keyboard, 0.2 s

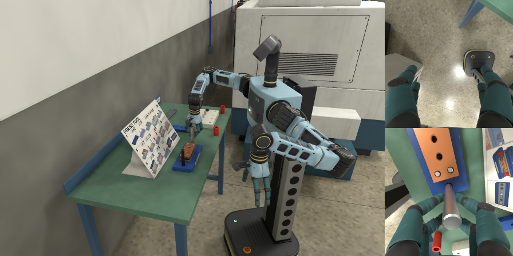R -9 772 1378, -3 100 2, -87 -4 50, 14, tips 19 -13 131, 19 17 131, -19 6 128, -19 -6 128. L 210 657 746, 0 100 0, -17 0 99, 112, tips 19 66 131, 19 -66 131, -19 -66 131, -19 66 131. Base. Camera 1738, -1 47 88, 100 3 0

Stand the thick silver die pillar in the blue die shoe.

R> f6 x14
